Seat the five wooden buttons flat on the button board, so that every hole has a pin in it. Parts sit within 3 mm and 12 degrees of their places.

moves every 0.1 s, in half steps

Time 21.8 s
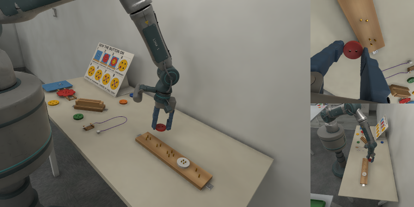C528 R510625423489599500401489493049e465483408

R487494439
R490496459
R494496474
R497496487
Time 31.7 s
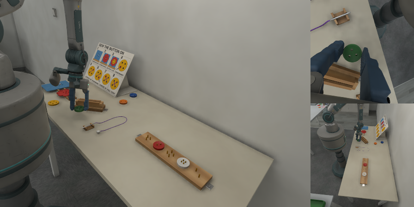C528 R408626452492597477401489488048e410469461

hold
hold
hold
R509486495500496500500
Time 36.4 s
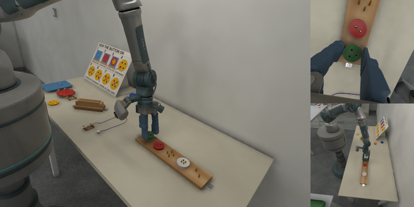C528 R500631412509597477430489429048e461480414

R497512500
R497514500
R497514500
R497510500
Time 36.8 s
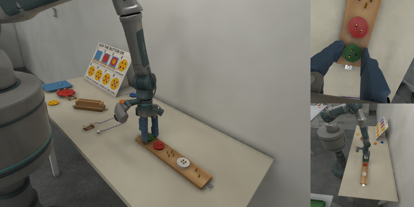C528 R500634412509597477430489429048e462483415

R497506500
R497502500
hold
hold
R496498498500498500514
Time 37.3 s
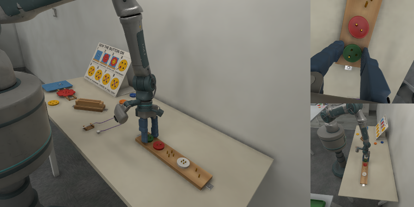C528 R500635412509597477430489429048e463483415

R496498498500498500508
R496494498500500500500
R496488498
R497474500
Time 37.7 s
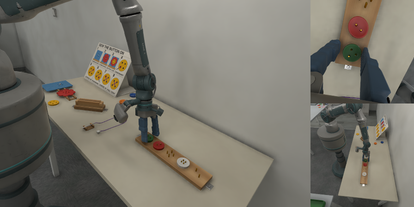C528 R500633412509597477431489429057e462483415

R495462504500500500507
R488450530501500502500
R481446562504500505500
R475462587505500506500
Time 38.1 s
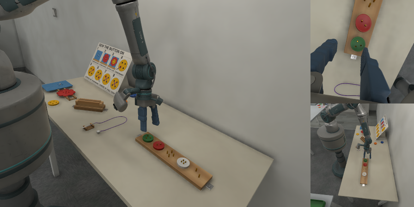C528 R497624421507597478431489428064e458475417

R471486601506500508500
R470500606509500508500
R470504606509500508500
R470502606509500508500
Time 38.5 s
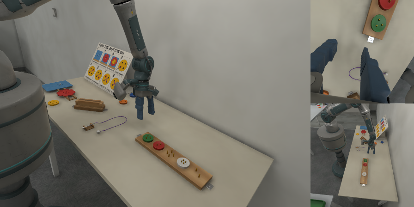C528 R492624443501599483432488428064e452476428

R469504608509500508500
R467504606509500508500
R470504606509500508500
R470504606509500508500
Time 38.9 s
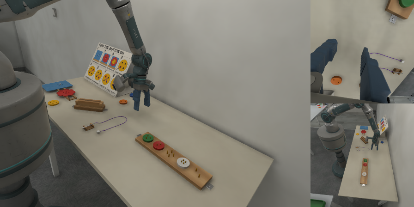C528 R485625466496599488432488427064e448480439

R470504606509500508500
R470504606509500508500
R469504605509500508500
R469504605509500508500
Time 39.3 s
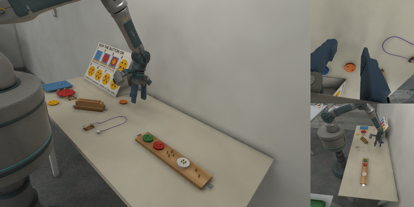C528 R479626488490599493433488427064e443487448

R470504606509500508500
R470504606509500508500
R472504605511500507500
R471504604509500505500
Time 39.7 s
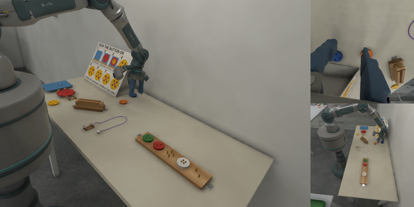C528 R473627511484599498434488426064e439497457

R471504601508500507500
R475504587509500508500
R481502569509500508500
R487500547511500507500
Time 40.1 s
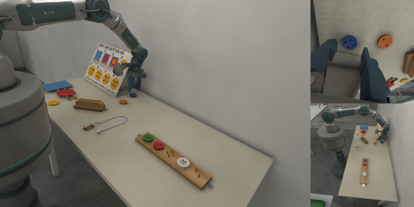C528 R468628528479598503435488425064e436509463

R491498530511500507500
R496498514507500505500
R499498506
R498498501
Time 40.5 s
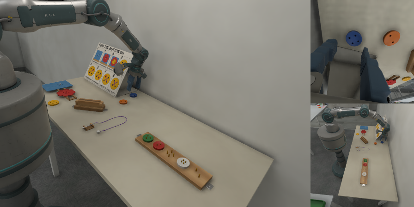C528 R467628532476597506435489425064e436512463

hold
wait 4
R499498496
hold
hold
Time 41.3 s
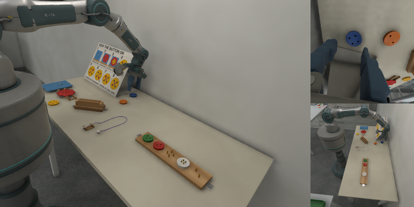C528 R467629532476597506435489425064e436512463

hold
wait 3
R499516498
R500536500
R499546498
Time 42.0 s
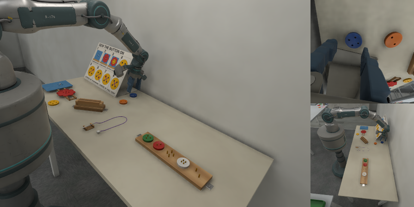C528 R467632532476597506435489425064e436516464

R499538498
R497522497
R499508498500500500477
hold
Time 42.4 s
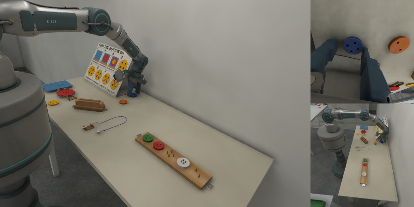C528 R467638532476597506435489425064e436522464

R499500498
R499498498
hold
hold
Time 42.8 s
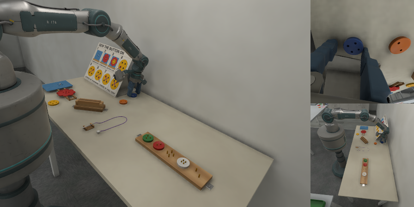C528 R467639532476597506435488425058e436523464

hold
hold
R497494497
R497482497
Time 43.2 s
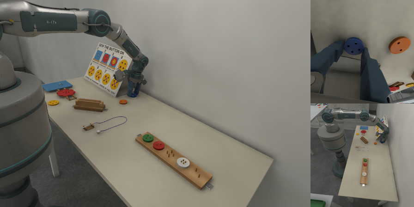C528 R467639532476597506435488425049e436523464

R499464496502498499500
R504440486502490499500
R505430475500482500500
R504450479498484501500
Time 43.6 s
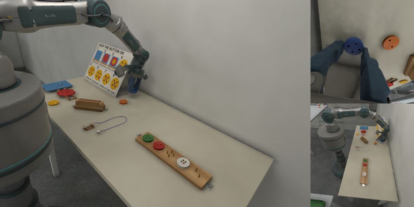C528 R468628529476597506440490420049e437512463

hold
R499498498
hold
R498496494
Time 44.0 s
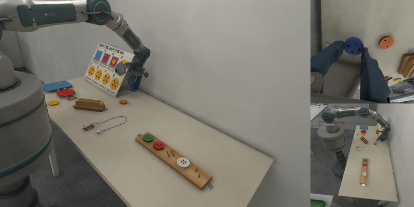C528 R469626529475597504443488419049e437511462

R505496475
R513496453500498500500
R524494424500496500500
R530494404500494500500
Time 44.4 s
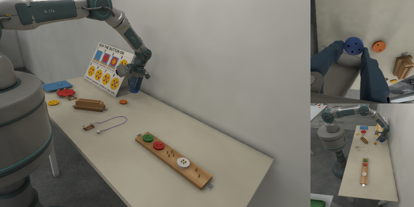C528 R472626520475597504444489418049e440505459

R533494394
R533496394500496500500
R531496395497494500500
R531496395497494500500
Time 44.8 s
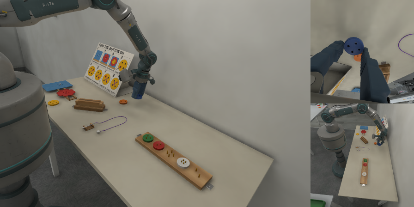C528 R479626497475597504447489416049e447495449

R531494395
R531494395500496500500
R531494395499494498500
R531496395497494500500
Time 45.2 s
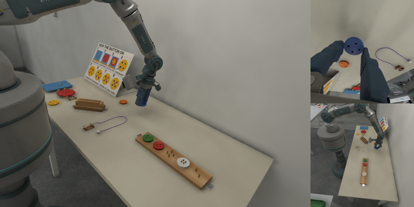C528 R487625475475597503450490414049e453489437

R532496397497496500500
R533496394497496500500
R533496394499496498500
R531494395499494498500
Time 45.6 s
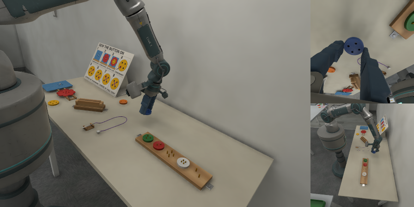C528 R494625453475597502453489412049e460486425

R531494395
R531496395497496500500
R531496395498494501500
R531496395
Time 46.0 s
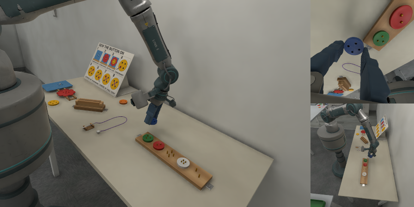C528 R502624431474597501457489411049e465486412

R531496395499496498500
R531496395499494498500
R531494398
R530494404499496498500
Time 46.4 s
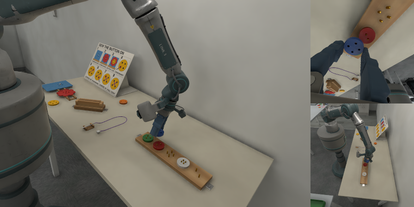C528 R509624409474597500460489409049e468486398

R523494420499496498500
R517496438497494500500
R513496459497494500500
R505498475499496498500
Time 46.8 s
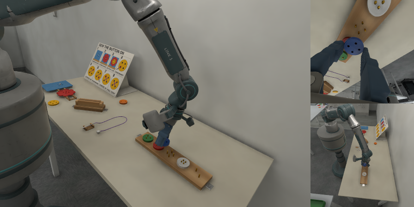C528 R514624395474597499463489408049e470488390

R501498486
R499496493
hold
hold
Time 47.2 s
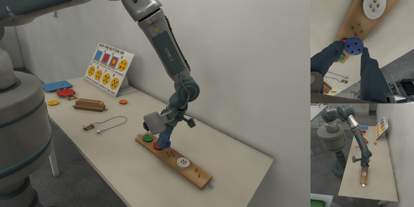C528 R515624393475597498464489408049e470488389

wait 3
R496498501
hold
R496496501500498500500
R497496500
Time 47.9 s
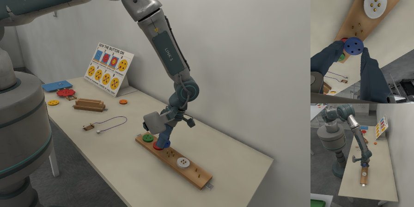C528 R514624394475597498464489407049e470488389

R497496500500500500500
hold
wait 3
R507504497
R517508492
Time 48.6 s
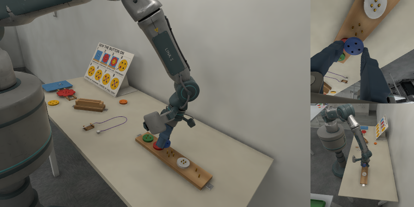C528 R515624393475597498464489407049e470489389

R524512488
R527514486
R521516488
R515514493
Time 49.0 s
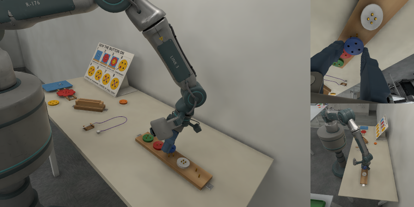C528 R521628391474597498464489407049e473495388

R505514496
R499512498
R497512500
R497512500
